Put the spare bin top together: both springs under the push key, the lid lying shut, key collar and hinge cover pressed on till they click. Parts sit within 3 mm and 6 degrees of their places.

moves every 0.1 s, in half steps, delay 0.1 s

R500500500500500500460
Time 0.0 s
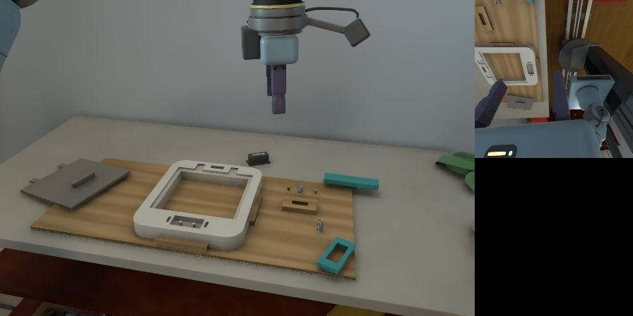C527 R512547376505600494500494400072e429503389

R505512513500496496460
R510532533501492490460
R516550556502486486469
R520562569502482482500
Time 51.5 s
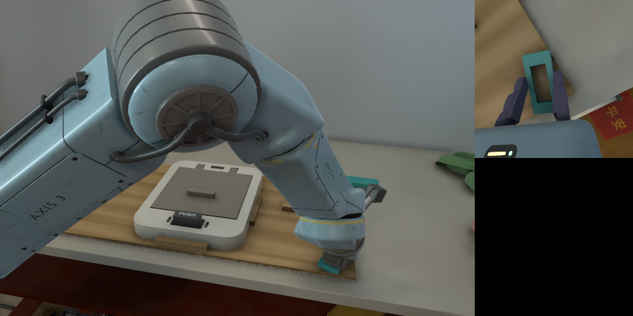C527 R549621392534580549582500443037e489521329

R500500500500500500490
R500484500
R500462500
R498462500
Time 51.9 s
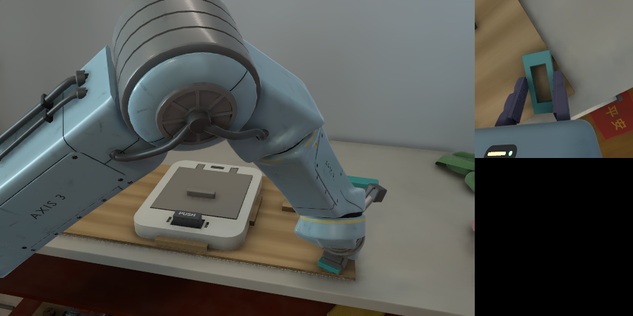C527 R549619392534580549582500443037e487519330

R500482500
hold
hold
R498470502e478476518
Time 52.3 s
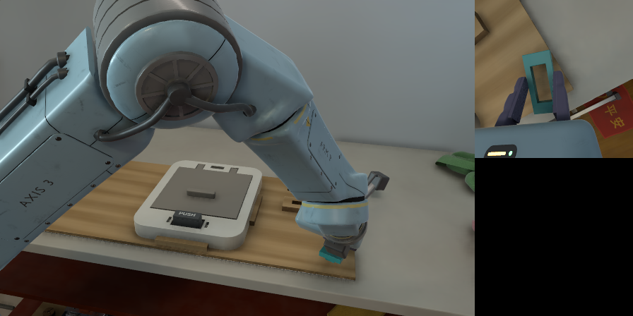C527 R549615392534580549582500443037e485517331

R492444503500504500500e456454529
R465444508500518500500e442446528
R438466511500530500500e441448523
R424484515500536500500
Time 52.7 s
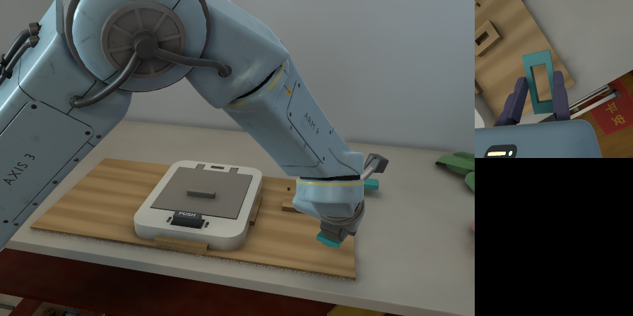C527 R546606392537580547579500438037e478509335

R424496515500538500500
R422502513500538500500
R420500513500538500500
R420500515500538502500
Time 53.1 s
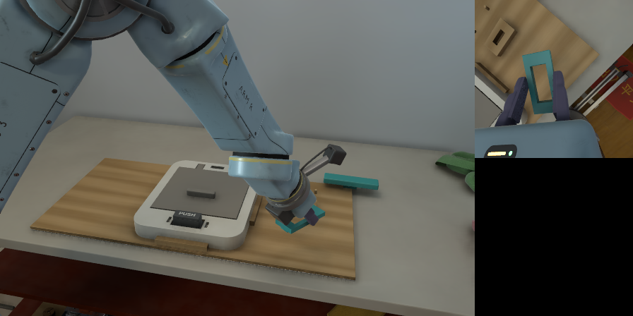C527 R529604396548580536559500419037e467501340

R422502515498538502500
R420502513498538500500
R420502513500538500500
R420500515500538500500
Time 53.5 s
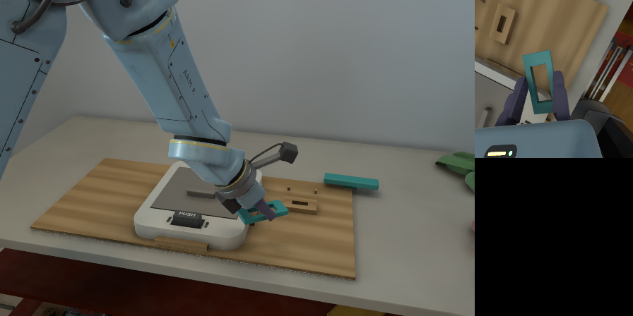C527 R510604399557580518530500405037e456496351

R420500515498538502500
R422500513498538502500
R422502511500536500500
R422502513500536500500
